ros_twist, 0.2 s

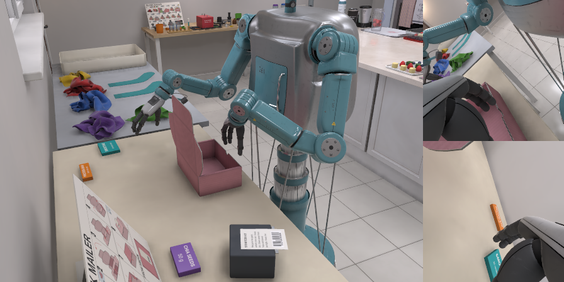R 521 -293 98, 21 -28 -94, 90 43 7, 96, tips 15 -10 123, 21 104 125, 4 104 125. L 319 77 122, 0 0 -100, 6 100 0, 78, tips 15 -1 125, 21 -94 125, 4 -94 126. Base. Camera 890 1107 718, -38 -81 -44, -90 44 -3

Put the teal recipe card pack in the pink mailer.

right_twist: {linear: {x: 0.179, y: -0.061, z: -0.010}, angular: {x: 0.17, y: 0.18, z: -0.65}}
right_gripper: {position: 0.096}
right_thumb: {thumb_x: 0.000, thumb_y: 0.000, thumb_z: 0.000}
right_index: {index_x: 0.000, index_y: 0.000, index_z: 0.000}
right_middle: {middle_x: 0.000, middle_y: 0.000, middle_z: 0.000}
left_twist: {linear: {x: 0.000, y: 0.000, z: 0.000}, angular: {x: 0.00, y: 0.00, z: 0.00}}
left_gripper: {position: 0.078}
left_thumb: {thumb_x: 0.000, thumb_y: 0.000, thumb_z: 0.000}
left_index: {index_x: 0.000, index_y: 0.000, index_z: 0.000}
left_middle: {middle_x: 0.000, middle_y: 0.000, middle_z: 0.000}
cmd_vel: {linear: {x: 0.000, y: 0.000}, angular: {z: 0.00}}
